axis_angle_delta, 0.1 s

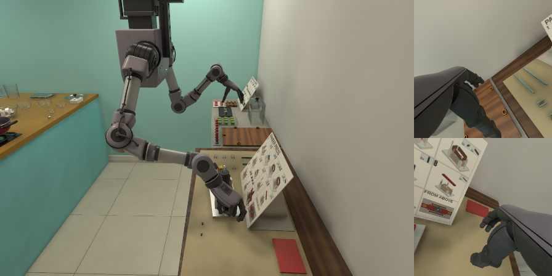R 410 -541 140, 1 0 -100, 92 -38 1, 59, tips 15 10 124, 24 83 125, 5 83 125, -11 40 66, -27 37 59. L 450 280 335, 0 0 -100, -100 0 0, 96, tips 15 12 123, 26 -105 124, 5 -106 125, -16 -106 122, -40 -102 103. Base. Camera 355 -1284 788, -4 91 -41, 100 4 0

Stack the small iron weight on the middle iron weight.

right position: 0.0 0.0 0.0; gripper: 5.8; thumb: 0.0 0.0 0.0; index: 0.0 0.0 0.0; middle: 0.0 0.0 0.0; ring: 0.0 0.0 0.0; little: 0.0 0.0 0.0
left thumb: 0.0 0.0 0.0
base: 0.1 -0.4 0.0
